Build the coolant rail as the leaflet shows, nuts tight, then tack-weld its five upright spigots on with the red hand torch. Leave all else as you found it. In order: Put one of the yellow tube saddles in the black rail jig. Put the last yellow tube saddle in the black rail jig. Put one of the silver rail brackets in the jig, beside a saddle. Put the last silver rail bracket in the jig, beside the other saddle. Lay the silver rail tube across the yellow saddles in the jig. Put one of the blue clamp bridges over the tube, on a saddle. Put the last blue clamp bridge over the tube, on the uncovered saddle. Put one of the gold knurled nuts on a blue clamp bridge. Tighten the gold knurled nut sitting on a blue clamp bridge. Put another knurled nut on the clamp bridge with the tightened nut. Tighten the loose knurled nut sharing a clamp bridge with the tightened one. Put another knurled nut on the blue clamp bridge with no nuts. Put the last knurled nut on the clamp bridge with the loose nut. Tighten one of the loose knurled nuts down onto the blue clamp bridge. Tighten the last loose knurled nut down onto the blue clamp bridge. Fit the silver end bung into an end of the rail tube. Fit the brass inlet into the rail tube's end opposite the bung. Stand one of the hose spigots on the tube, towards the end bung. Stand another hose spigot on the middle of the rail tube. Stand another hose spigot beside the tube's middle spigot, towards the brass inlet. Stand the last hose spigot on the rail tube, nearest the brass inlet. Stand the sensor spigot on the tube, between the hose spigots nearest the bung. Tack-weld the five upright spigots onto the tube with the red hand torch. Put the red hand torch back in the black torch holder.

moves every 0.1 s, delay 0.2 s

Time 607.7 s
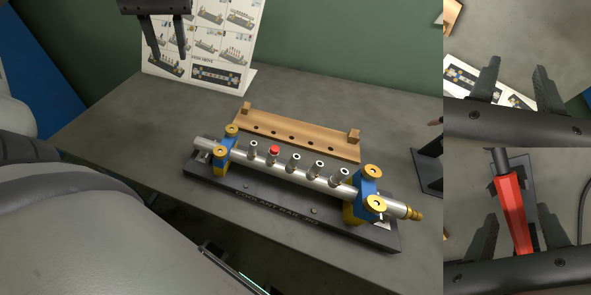C552 R629576311499600500593501462060e614526240 L475545344499599510400500497041e410517322 E533552

R485455491
R484458489
R487468491
R491479495
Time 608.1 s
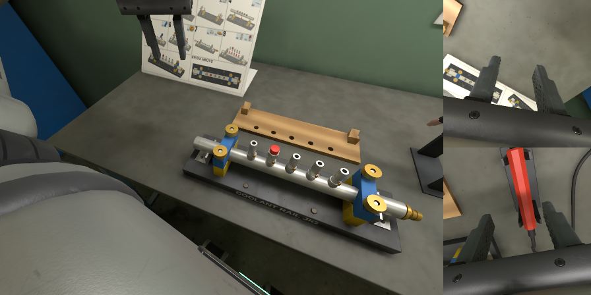C552 R624558308499600500593501462060e615518238 L475545344499599510400500497041e410517322 E533552

R495491498
R499498499
hold
hold
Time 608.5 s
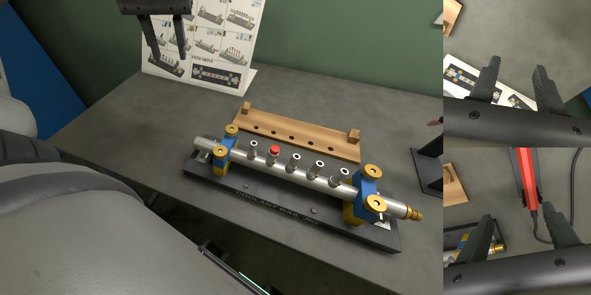C552 R620550305499600500593501462060e615514236 L475545344499599510400500497041e410517322 E533552

R500500500
hold
hold
hold
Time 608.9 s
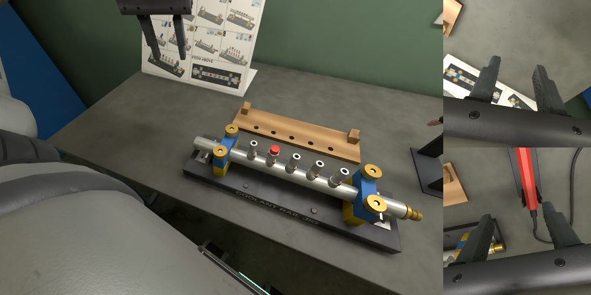C552 R620550305499600500593501462060e615514236 L475545344499599510400500497041e410517322 E533552

hold
hold
hold
hold
